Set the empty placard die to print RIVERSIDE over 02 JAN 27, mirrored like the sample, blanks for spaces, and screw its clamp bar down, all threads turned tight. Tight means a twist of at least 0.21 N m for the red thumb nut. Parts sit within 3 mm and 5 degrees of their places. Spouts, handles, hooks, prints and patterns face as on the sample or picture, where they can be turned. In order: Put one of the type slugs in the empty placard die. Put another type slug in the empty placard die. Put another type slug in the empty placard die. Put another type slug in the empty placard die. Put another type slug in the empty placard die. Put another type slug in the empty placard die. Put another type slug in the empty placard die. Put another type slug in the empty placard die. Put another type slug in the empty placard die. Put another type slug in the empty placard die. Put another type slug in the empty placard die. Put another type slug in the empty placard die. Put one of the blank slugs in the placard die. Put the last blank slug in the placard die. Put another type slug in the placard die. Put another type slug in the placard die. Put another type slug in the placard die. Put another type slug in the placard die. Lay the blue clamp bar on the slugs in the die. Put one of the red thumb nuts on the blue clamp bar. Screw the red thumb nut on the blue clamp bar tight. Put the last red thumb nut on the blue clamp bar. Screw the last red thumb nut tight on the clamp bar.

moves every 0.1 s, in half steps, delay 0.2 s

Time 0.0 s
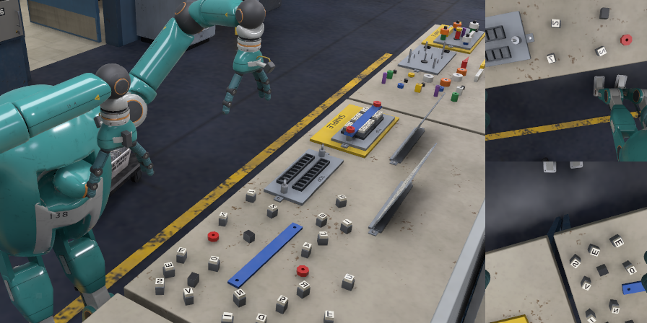C530 R442664514500600500570499572126t500425646i512574647m488574647e385620467 L511648592501600500431500428126t500575645i512426647m488426647e469611650

hold
R498490502e510514496 L498490502e505502505
R497470505498500498500e520526497 L495470505498500498500e508494513
R497456505497500496500e521522505 L495456505497500496500e500472512
R498456502e514516512 L497458505e488450504
R502476498500500502500e512522514 L502476500e487450494
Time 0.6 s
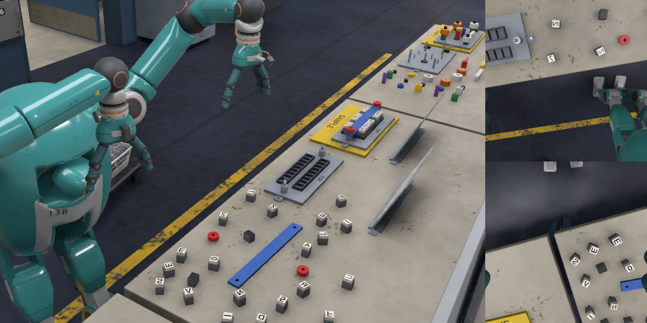C530 R441659515502600499569499572126t500425646i512574647m488574647e387623466 L511643593502600499431500428126t500575645i512426647m488426647e470611651

R505500493503500504500e516536510 L507498493503500504500e496470486
R505514493e514536502 L509510492
hold
R500496502500500500500
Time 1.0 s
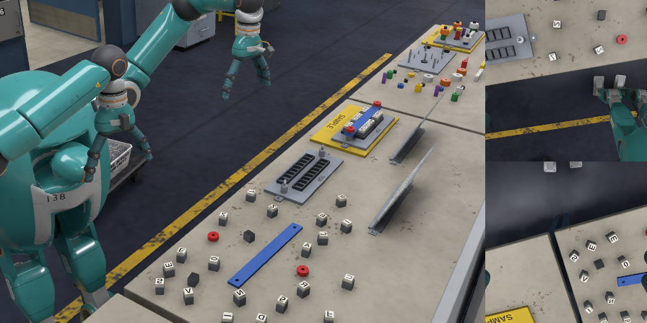C530 R441655514501600500569499572126t500425646i512574647m488574647e390627469 L511639592501600500431501428126t500575645i512426647m488426647e467601650

L496498503
hold
B501501501
B502504504
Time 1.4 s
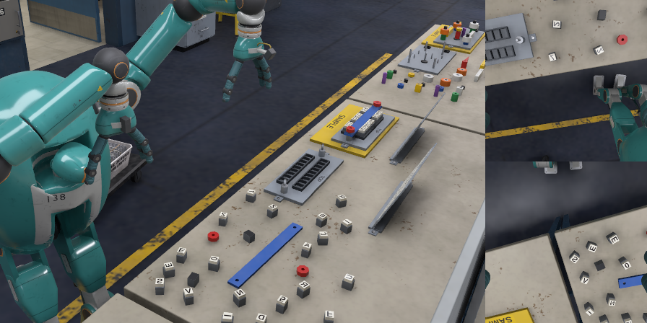C530 R442655514500600501569499572126t500425646i512574647m488574647e391630469 L511639592501600500431500428126t500575645i512426647m488426647e468602649

B503507507
B505511510
B507514512
B508517515
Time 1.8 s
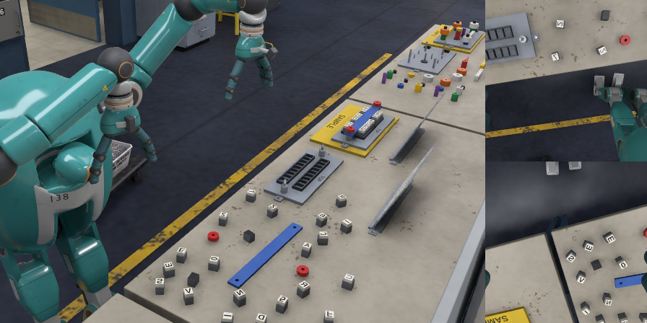C530 R445655516500600501568499573126t500425646i512574647m488574647e394630469 L513639595501600500432500427126t500575645i512426647m488426647e469602651

B509520518
B511523521
B512526523
B513528525
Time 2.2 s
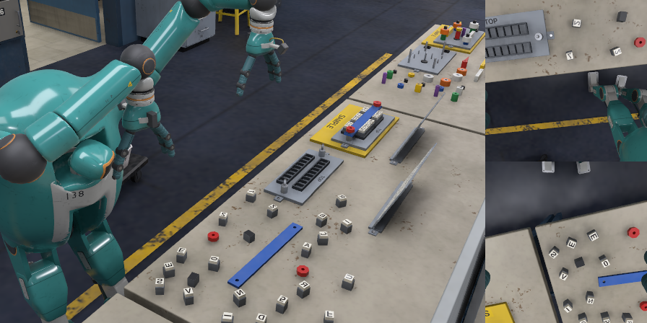C530 R456655522500600501565499576126t500425646i512574647m488574647e406630473 L520639604501600500435500424126t500575645i512426647m488426647e473602658

B514530527
B515532529
B516535531
B517536533
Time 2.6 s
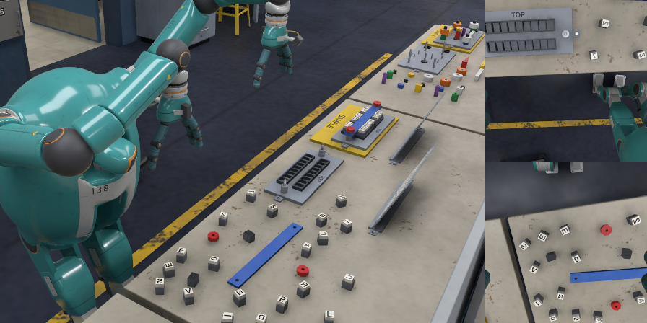C530 R472655534500600501559499581126t500425646i512574647m488574647e426630481 L530639621501600500442500419126t500575645i512426647m488426647e479602670

B517537534
B517538534
B518539535
B518540536
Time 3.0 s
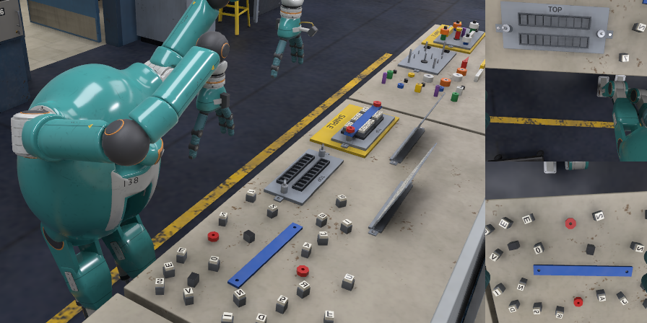C530 R493655551500600501550499586126t500425646i512574647m488574647e451630493 L541639643501600500450500413126t500575645i512426647m488426647e485602687

B518540536
B518540536
B518540536
B518539535
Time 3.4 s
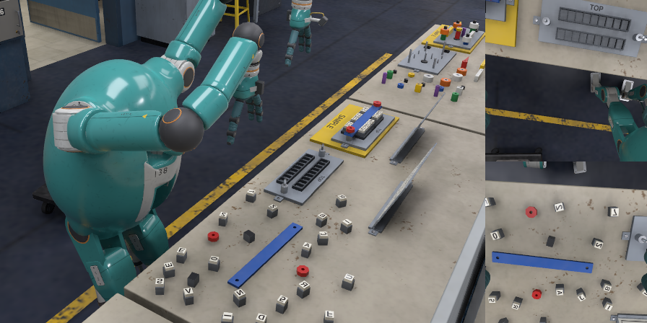C530 R512655571500600501541499591126t500425646i512574647m488574647e477630509 L551639668501600500460500408126t500575645i512426647m488426647e490602705

B517538534
B516537533
B516535532
B516533530
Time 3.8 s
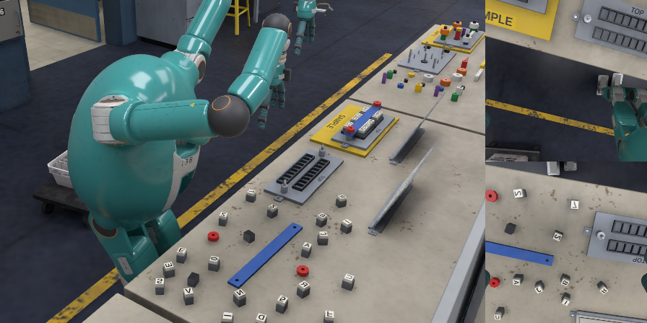C530 R529655593500600501531499595126t500425646i512574647m488574647e501630528 L557639694501600500470500405126t500575645i512426647m488426647e493602724

B515531528
L501500498 B513529526
B512527525
B511525522
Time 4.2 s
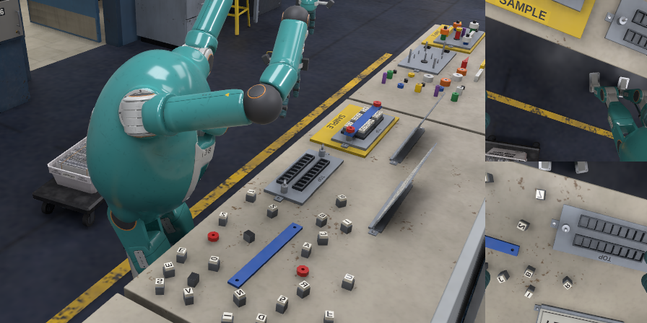C530 R542655613500600501522499598126t500425646i512574647m488574647e520630546 L561639715501600500478500402126t500575645i512426647m488426647e493602740

B511522519
B509519517
B508516515
B506512512
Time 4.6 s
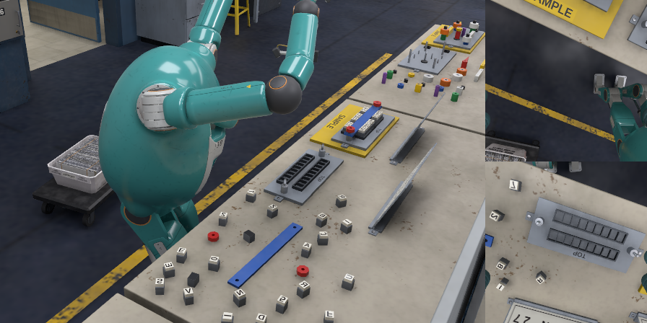C530 R549655628500600501516499599126t500425646i512574647m488574647e533630560 L562639732501600500485500401126t500575645i512426647m488426647e493602753

B504509508
B503506505
hold
hold
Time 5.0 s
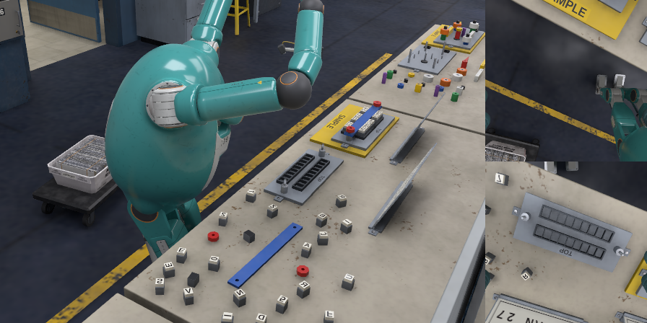C530 R553655635500600501513499599126t500425646i512574647m488574647e539630568 L562639740501600500488500401126t500575645i512426647m488426647e492602759

hold
hold
hold
hold
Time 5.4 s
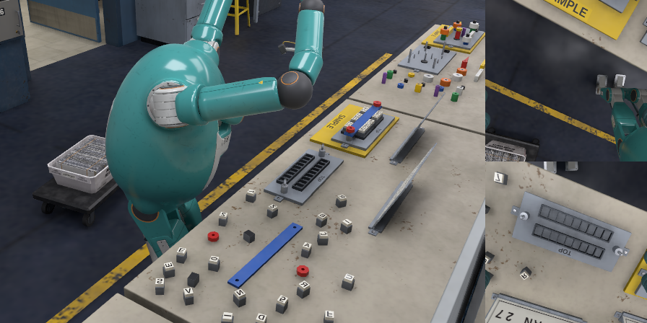C530 R553655635500600501512499599126t500425646i512574647m488574647e540630569 L562639740501600500488500401126t500575645i512426647m488426647e493602760

hold
hold
R505512494t500502500i500498500m500498500e495496488 L493512510
R512524486500502500500t500511500i500489500m500489500e492490477 L486528522
